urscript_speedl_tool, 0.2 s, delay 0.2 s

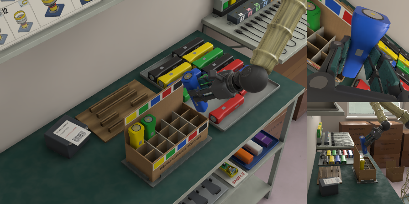R 146 1068 1179, -65 61 45, 43 -19 88, 39. Base. Camera 2108, -1 69 72, 100 1 0

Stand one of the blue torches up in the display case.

speedl(in_tool([0.035, -0.187, 0.110, -0.30, 0.53, 0.69]), a=5)
rq_move(179)
set_base([0.000, 0.000, 0.00])
